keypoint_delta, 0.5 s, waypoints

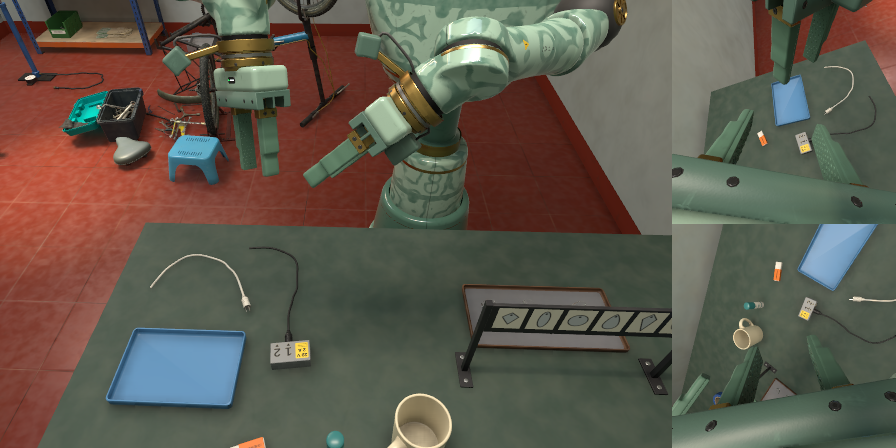R -105 368 489, 5 91 -42, -61 36 70, 50. L -15 358 457, -76 64 -8, 30 47 83, 65. Camera 751, -1 70 71, 100 1 0

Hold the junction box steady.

R499624498501502502501501503 L500624499500501501500502501
